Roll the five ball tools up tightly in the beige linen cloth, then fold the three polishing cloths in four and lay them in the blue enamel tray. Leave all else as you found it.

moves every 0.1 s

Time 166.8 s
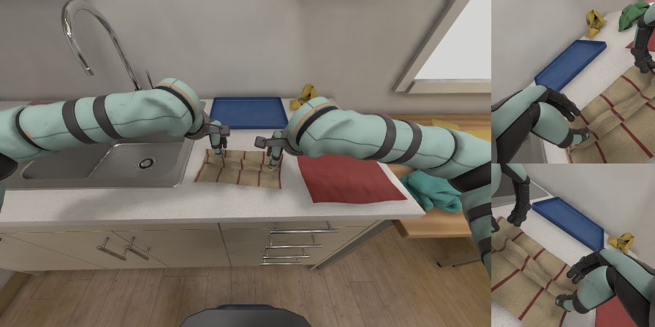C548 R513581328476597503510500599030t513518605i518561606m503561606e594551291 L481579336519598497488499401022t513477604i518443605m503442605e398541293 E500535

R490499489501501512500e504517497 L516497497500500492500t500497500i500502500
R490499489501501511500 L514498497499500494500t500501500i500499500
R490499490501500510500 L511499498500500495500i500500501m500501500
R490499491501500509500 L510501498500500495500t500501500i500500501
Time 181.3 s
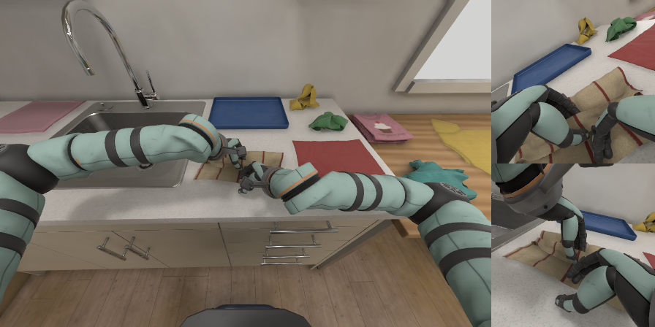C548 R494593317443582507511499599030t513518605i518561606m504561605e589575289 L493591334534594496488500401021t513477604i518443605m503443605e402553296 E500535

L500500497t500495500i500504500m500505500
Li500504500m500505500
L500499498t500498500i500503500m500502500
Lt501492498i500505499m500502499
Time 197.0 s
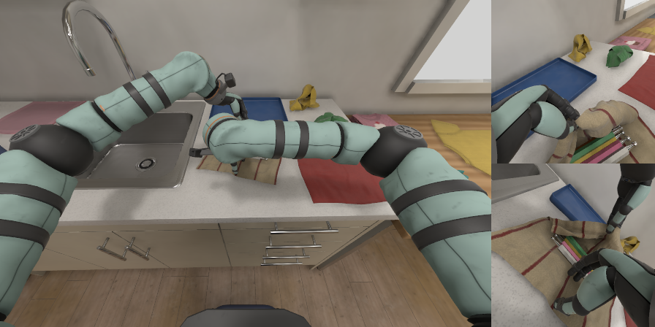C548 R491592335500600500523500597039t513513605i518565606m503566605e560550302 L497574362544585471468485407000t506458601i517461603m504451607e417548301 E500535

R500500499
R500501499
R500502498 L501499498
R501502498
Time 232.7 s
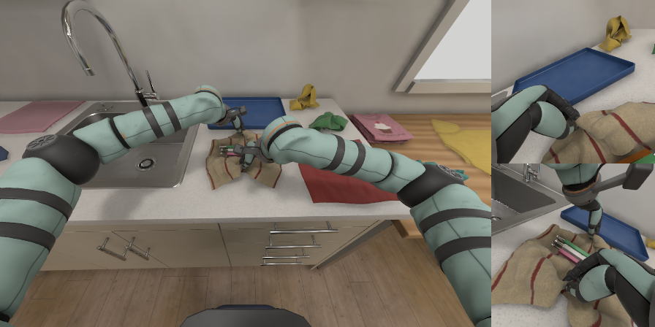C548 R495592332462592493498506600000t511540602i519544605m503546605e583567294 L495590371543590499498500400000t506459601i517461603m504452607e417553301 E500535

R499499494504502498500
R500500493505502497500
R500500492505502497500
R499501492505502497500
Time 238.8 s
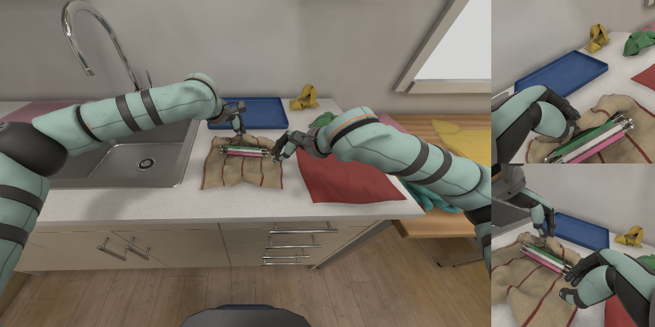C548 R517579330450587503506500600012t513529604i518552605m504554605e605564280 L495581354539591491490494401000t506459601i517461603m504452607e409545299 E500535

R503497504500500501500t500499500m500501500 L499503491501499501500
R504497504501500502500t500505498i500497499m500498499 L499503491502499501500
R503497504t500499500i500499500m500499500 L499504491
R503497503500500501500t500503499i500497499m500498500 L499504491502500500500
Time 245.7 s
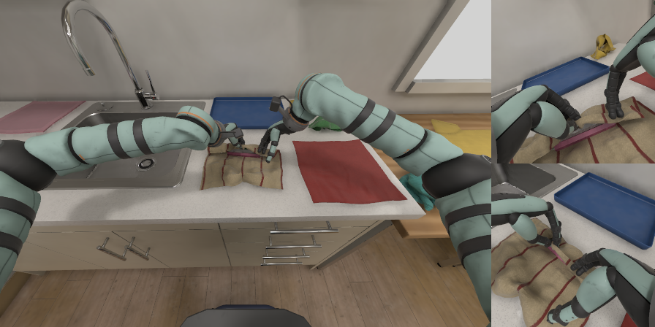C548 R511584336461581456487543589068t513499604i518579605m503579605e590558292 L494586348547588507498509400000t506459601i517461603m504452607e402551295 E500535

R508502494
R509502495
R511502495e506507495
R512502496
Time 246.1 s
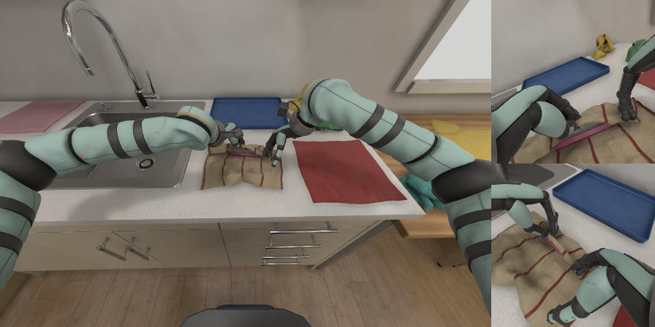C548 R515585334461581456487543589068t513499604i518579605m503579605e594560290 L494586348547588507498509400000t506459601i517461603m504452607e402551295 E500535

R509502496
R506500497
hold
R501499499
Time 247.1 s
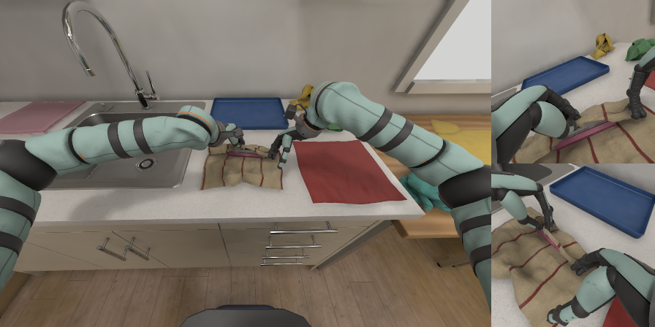C548 R519586333461581456487543589068t513499604i518579605m503579605e597560288 L494586348547588506498508400000t506459601i517461603m504451607e403551296 E500535

R503491497 L500498498497502502500i501490503m500501498
R503490497 L500498497497502503500t506515503i500487502m500496499
R503489497 L500498498496501503500t502507501i500495501m500498500
R504488497 L501498498496502503500t500506500i500494500m500494500
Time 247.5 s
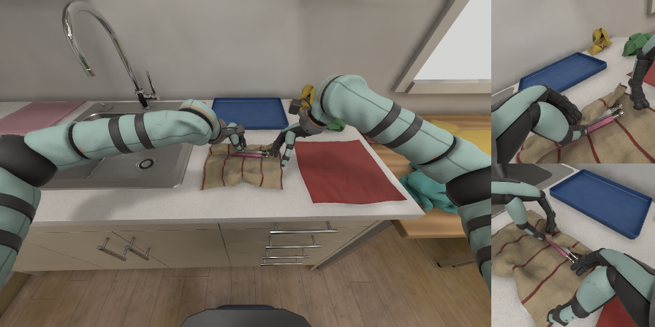C548 R520582332461581456487543589068t513499604i518579605m503579605e598558287 L494586347543590500495503400014t514474605i518447606m504449605e404549296 E500535

R504488497 L501498498496502504500t499501500i500499500m500498500
R502490497 L500498497495502504500t499504500i500496500m500494500
R501491498 L500498497495503504500t500502500i500498500m500497500
R500491500 L500498497495502504500t500505500i500495500m500494500
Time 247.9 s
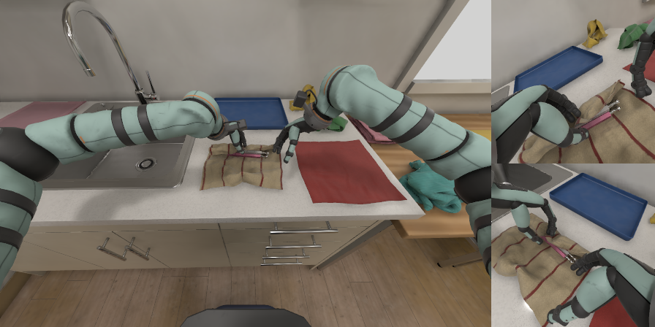C548 R521578332461581456487543589068t513499604i518579605m503579605e599555287 L494586346538592492491495400021t513477605i518444606m503444605e406546297 E500535

R500492503 L500498496494502504500t500502500i500498500m500499500
R500493505 L500497496493503505500t500506500i500495500m500495500
R500493507 L500497495492503506500t500502500i500498500m500499500
R500493509 L500497494492502505500t500506500i500494500m500494500
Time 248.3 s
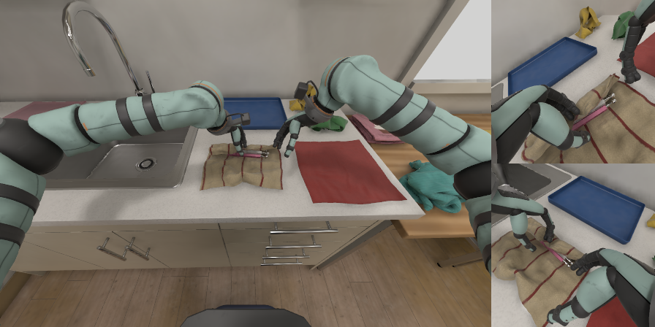C548 R521575334461581455486543589068t513499604i518579605m503579605e597553288 L494585344530594481488484402030t513482605i518439606m503439605e410543299 E500535

R499493510 L500497494493502505500t500502500i500499500m500498500
R499494509 L500497495495502504500t500506500i500494500m500494500
R499494508 L500498494497502502500t500505500
R500495506 L500499494499501501500
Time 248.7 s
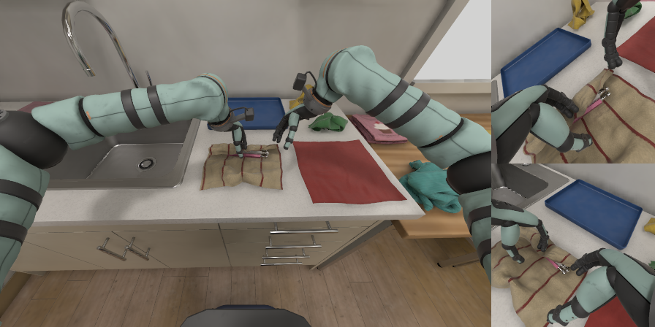C548 R521574338461581455486543589068t513499604i518579605m503579605e594552290 L494585342524593473487476404038t513486605i518435606m503435605e412541299 E500535

R500497504 L499499494
L499500493
L500501493
L500501494
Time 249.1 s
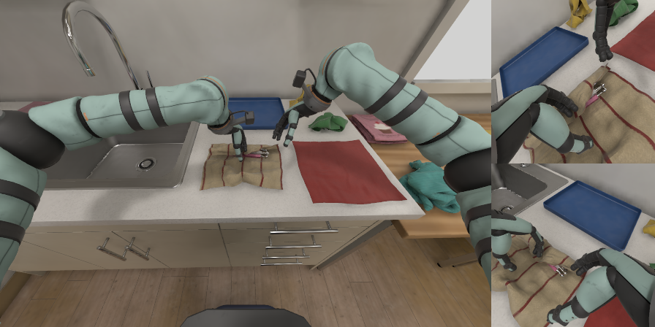C548 R521573340461581455486543589068t513499604i518579605m503579605e594552291 L494586340524593473487475404043t512489605i518433606m503433605e411541299 E500535

L500501495
L499502495
L499502495
L500502495
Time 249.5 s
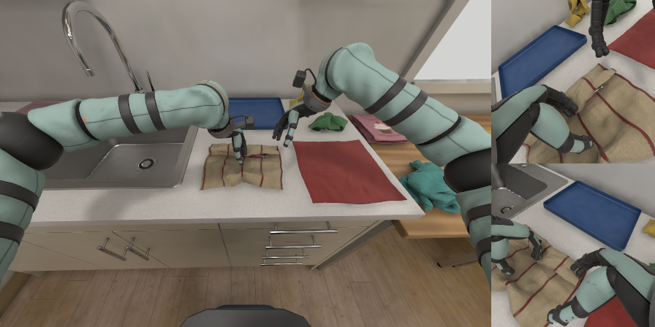C548 R521573340461581456487543589068t513499604i518579605m503579605e594552291 L494587338524593473487475404043t512489605i518433606m503433605e411541299 E500535

L500503495
L499503495
L499502495
L500501495
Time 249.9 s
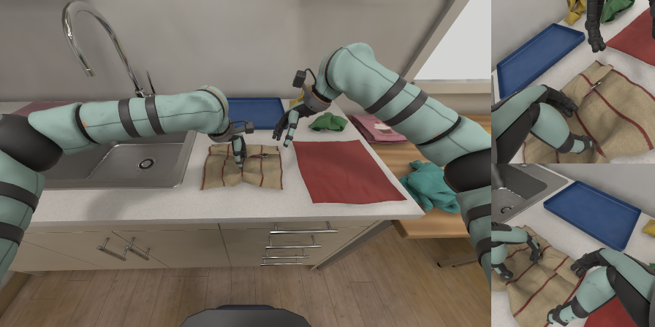C548 R521573340461581456487543589068t513499604i518579605m503579605e594552291 L494589336523593473487475404043t512489605i518433606m503433605e410542299 E500535

L500500494
L500500494
L500500494
L500500494
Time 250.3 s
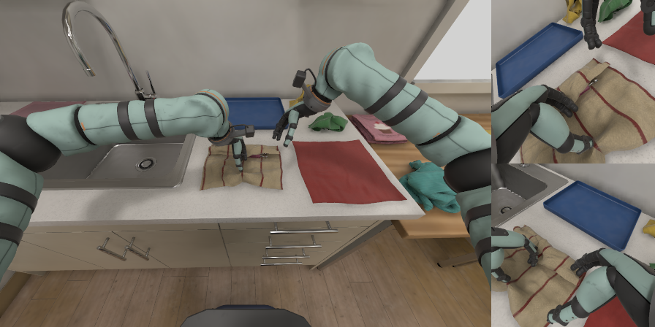C548 R521573340461581456487543589068t513499604i518579605m503579605e594552291 L494590334524593473487475404043t512489605i518433606m503433605e409542298 E500535

L500499495
L499496497
L498493497
L497489497
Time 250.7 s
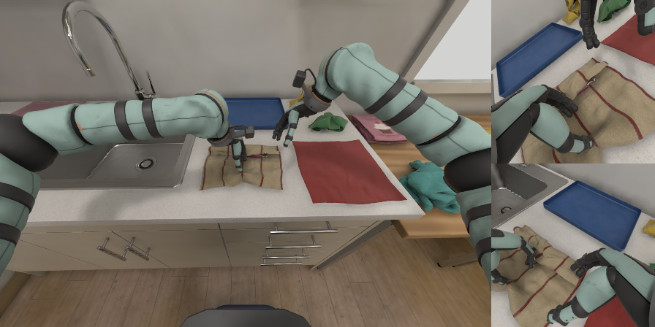C548 R521573340461581456487543589068t513499604i518579605m503579605e594552291 L494589333524593473487475404043t512489605i518433606m503433605e409541298 E500535

L497485498
L497484498
L497485498
L497488499
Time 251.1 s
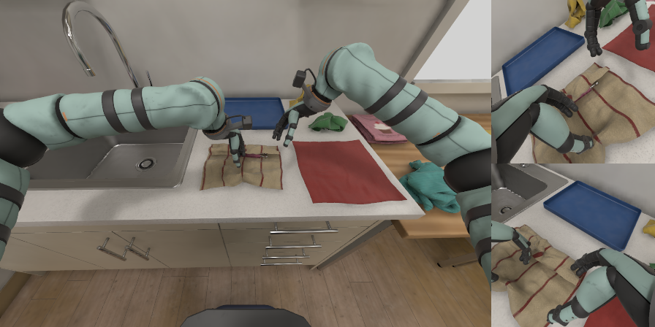C548 R521573340461581456487543589068t513499604i518579605m503579605e594552291 L492583332524593473487475404043t512489605i518433606m503433605e408537297 E500535

L498491499
L499494499
hold
hold
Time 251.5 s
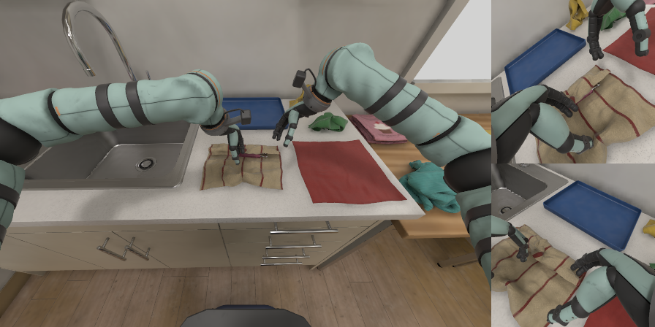C548 R521573340461581456487543589068t513499604i518579605m503579605e594552291 L492580333524593473487475404043t512489605i518433606m503433605e407536297 E500535

hold
R497499499501499500500t500503500i500499500m500499500 L499499500500500499500t500501500i500499500m500499500
R495499500503499501500t500507501i500496501m500497501 L499499503501501498500t500502500i500498500m500498500
R492501501506500502500t500501500i500499500m500499500 L498498506502502496500
R490502502508500502500t500506500i500496500m500497500 L498498509503503494500t500502500i500498500m500498500
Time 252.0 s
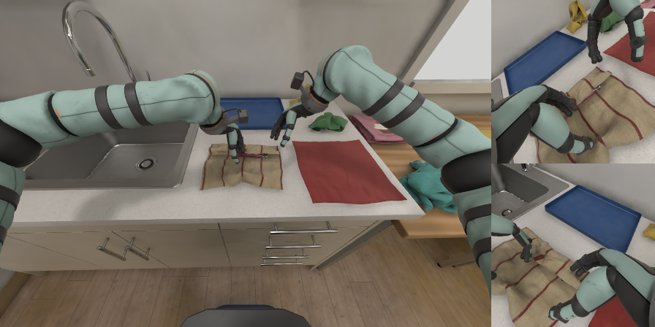C548 R520573341460582458485540591062t513503605i518577606m503578605e593554291 L492581334525593473485476404046t512490605i518431606m503432605e406538296 E500535

R487503503510500503500t500499500i500501500m500498500 L498498512504503492500
R485504504511500504500t500502500i500499500m500498500 L497498513505503491500t500502500i500498500m500498500
R485505504512500504500t500509500i500494500m500496500 L497497514505504491500
R485505505512500504500t500501500i500497500m500498500e494521501 L498497515505504491500t500502500m500498500
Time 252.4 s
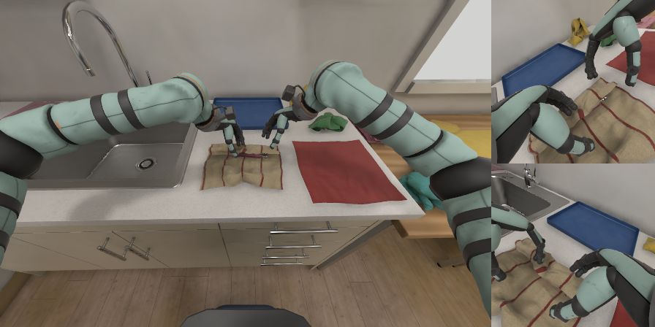C548 R513576344456586473484522596056t513506605i518574606m503575605e593559291 L491580341537590477476485404050t512492605i518429606m503429605e402544295 E500535

R486505505511500504500t500504500i500498500m500497500 L498498515505503492500
R488505505509500503500t500497499m500499500 L498499515504503493500t500502500i500498500m500498500
R491504505507500502500 L498498513503502494500m500499500
R495504505506500502500i500501500m500501500 L499498510502501496500m500499500
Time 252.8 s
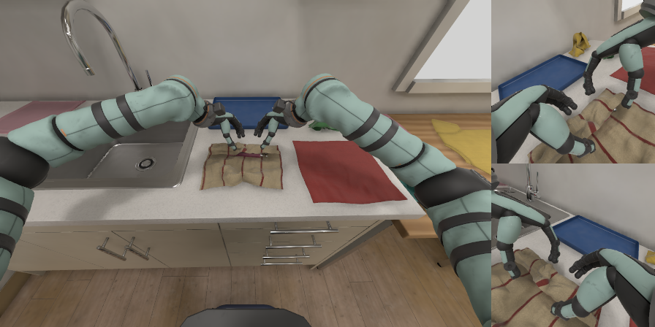C548 R508578347452587485483507598053t513507604i518572606m503573605e590566291 L491579348545587480471494405053t512494605i518428606m503428605e401549295 E500535

R498503506 L500499509501501498500m500499500
R499503507500499500500t500499500 L501500508t500502500i500499500m500498500
R499502507499499500500 L501501508
R500502507t500498500i500501499m500501500 L500502508499501500500i500498500
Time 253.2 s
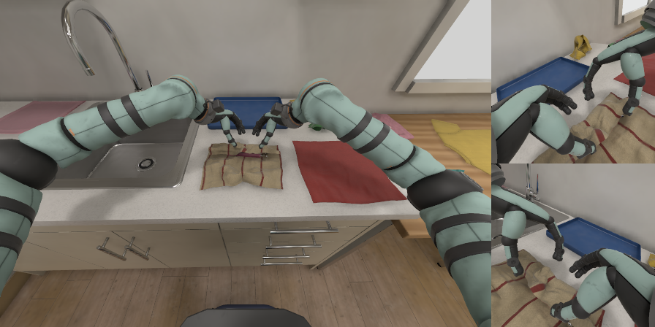C548 R507580351452586486482506598055t513505604i518573606m503574605e588568291 L491580352547586480470495405056t512495605i518427606m503426605e403551296 E500535

R500502507 L500502506m500499500
R500502506499500500500i500502500m500502500 L501503505t500501500m500499500
R500502504m500501500 L501503504
R500502503 L500503502499500500500
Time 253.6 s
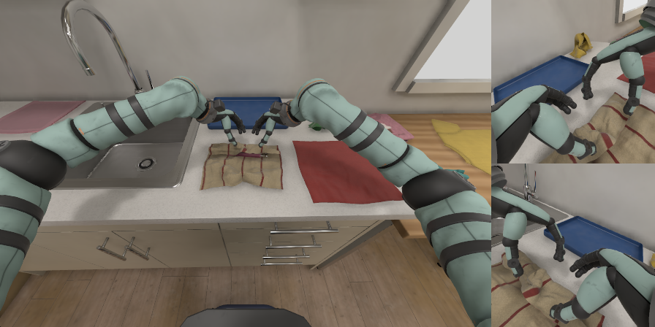C548 R507582354452586485482507598058t512504604i518575605m503575605e587568292 L491582355546586479469494405058t512496605i518425606m503425605e405552297 E500535

R500503501499499499500 L500504500
R499504499 L500505499
R499505498i500499500 L500505499500501501500
R500506498499500500500 L501505498499501501500i500498500
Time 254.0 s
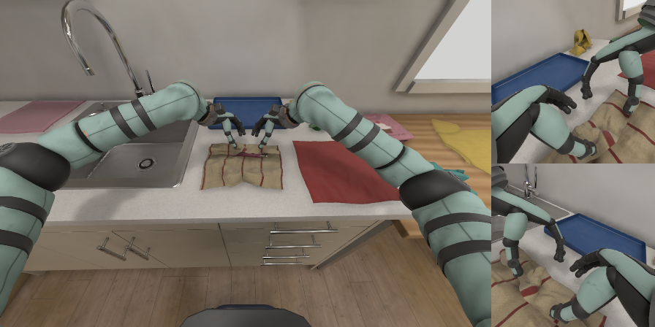C548 R507585354453586484481508598059t513504604i518575606m503575605e586569292 L491585355546586478468492405058t512496605i518425606m503425605e406554297 E500535

R500506499499499500500 L501506498i499500500
R500506499 L500506499499501500500
R500505499499500500500 L500506499t501496500m500501500
R500505499499500500500 L500505498499500500500t501500500m500501500
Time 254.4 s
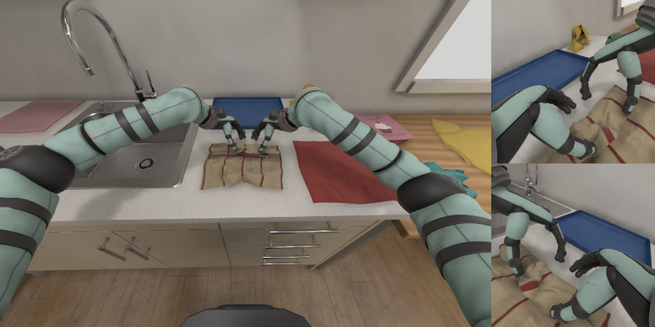C548 R507588354453586482480510598058t513504604i518575606m503575605e586571292 L491588355545586476467491406058t512496605i517425606m503425605e406556297 E500535

R500504498 L500504498t500498500
R500503497500499500500 L500503498t500502500m500499500
R500503497499499500500 L500503498500501501500
R500502498 L500502497
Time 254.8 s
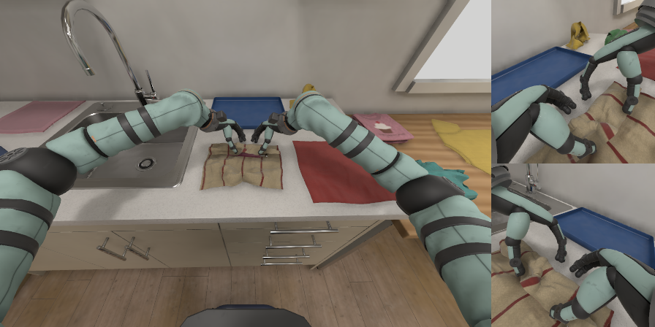C548 R507590354453586481479510597058t513504604i518575606m503575605e586572291 L491590355545586475467490406057t513495605i517425606m503425605e406557297 E500535

R500502498 L500502497499500500500
R500501497t500502500 L500502497t500499500m500501500
R500501496t500501500i500499500m500499500 L500501497t500497500
Rt500502500i500498500m500498500 L499500497501500500500t500492500i500504500m500503500
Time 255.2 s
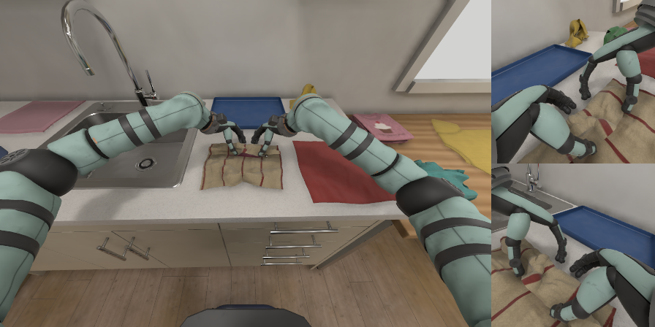C548 R507591353453586480479511597058t513504604i518575606m503575605e586573291 L491592354545586474467489406058t513496605i517425606m503425605e406557297 E500535

R501500497501501500500t500505500 L499500496t500499500i500502500m500502500
R501500496502501500500t500502500m500498500 L499500496501499500500t500495500i500503500m500503500
R500500496t500504500i500499500 L499500496502499499500t500502500i501500500m500501500
R500499497501501500500t500507500i500495500m500497500 Lt500498500m500501500
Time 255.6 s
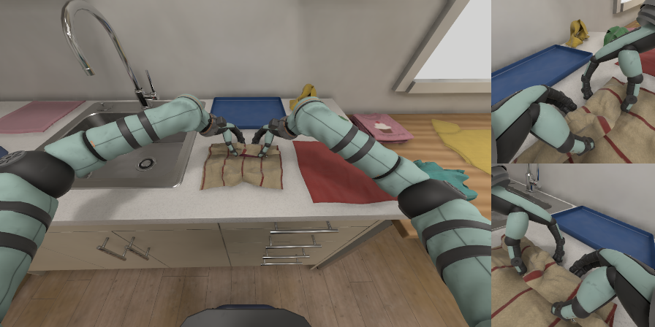C548 R507592352453586482480509598052t513508604i518573606m503573605e587574290 L491592353545586476468491406050t513491605i517428606m503428605e404558296 E500535

R500499497t500501500i499500500m500499500 L500499497501499500500t500493500i500504500m500503500
R500499497501500500500t500498500i500499500m500499500 Lt500500499i500499500m500501500
Rm500499500 Lt500503500i500501500
hold
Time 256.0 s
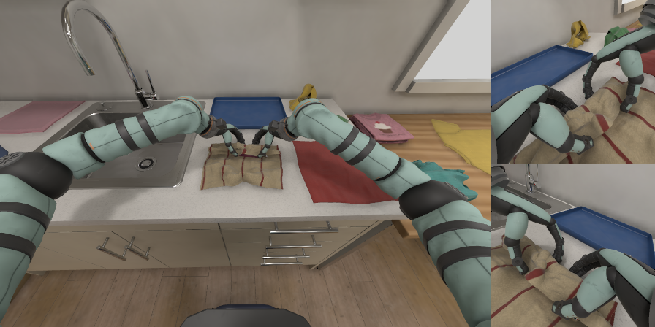C548 R507592351452586484481508598049t513509604i518571606m503571605e588574290 L491593353546586477468492405048t513490604i518429606m503429605e404558296 E500535

Lt500502500
hold
Rt500501500 Lt500499500i500501500m500501500
R501499499501501500500i500499500m500499500 L499498498501500499500t500496500
R501499498503502501500t500502500i500498500m500498500 L499498497503499499500t500498500m500502500e497499499
R501498497504502501500t500506500i500497500 L499499497504497499500t500497500
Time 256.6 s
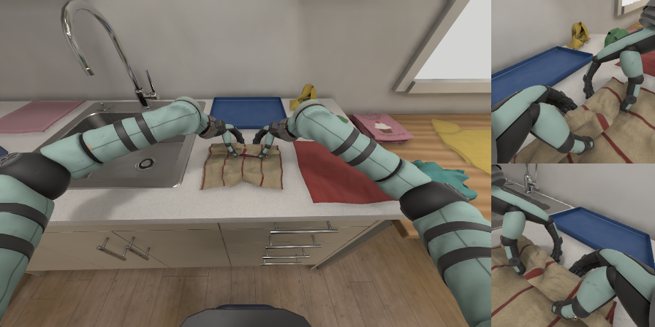C548 R507593351452587485482507598049t513509604i518570606m503570605e589575289 L491592352546586478469493405047t513490605i518430606m503430605e403558295 E500535

R501498497505503501500t501511499i500494499m500497499 L498498498505497499500t500492499i500505499m500503499
R501498497505503501500t501515498i500491499m500495499 L498498497505497499500t501486498i500509499m500505499
R501498497506503501500t500510499m500495499 L499498496506497499500t501486498i500510499m500506499
R501498497507504501500t500504500m500496500 L499498497507496498500t500492499m500506500
